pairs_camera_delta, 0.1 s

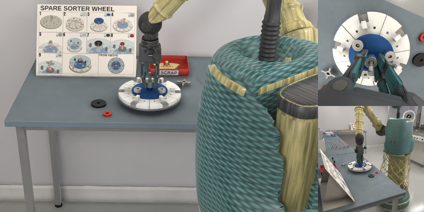R -35 -94 2014, -1 88 48, -100 1 -5, 28. Base. Camera 958, 2 -88 -47

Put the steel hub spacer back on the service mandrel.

position x=+0 y=+0 z=+0 rotation rx=+0.0 ry=+0.0 rz=+0.0 grip=+19 | base forward=+0 left=+0 turn_left=+0.0
